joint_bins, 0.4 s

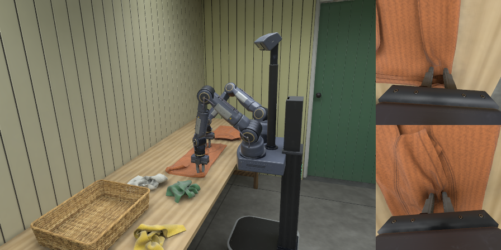R joints 17 55 14 93 -51 42 -58, 501 -235 819, 0 0 -100, 100 1 0, 20. L joints -4 48 -15 119 -36 15 -61, 383 224 817, 0 0 -100, -100 0 0, 24. Torso joints 571. Base. Camera -236 1719 1612, 40 -87 -28, -91 -41 -5

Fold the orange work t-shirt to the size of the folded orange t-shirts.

128 126 126 134 126 124 131 18 128 128 128 131 128 126 128 26 128 128 128 128
